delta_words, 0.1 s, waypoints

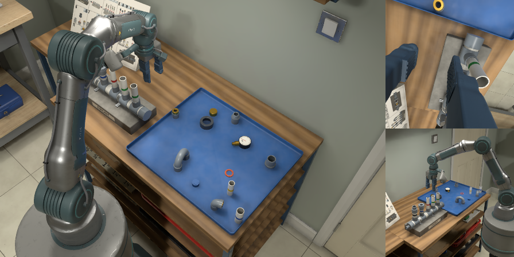R -159 998 1054, -1 100 0, -66 0 -75, 48. Base. Camera 1209, 1 78 63, 100 -1 0

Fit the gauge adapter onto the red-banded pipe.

R right 58 down 43 near 23 ccw 1 B500501500
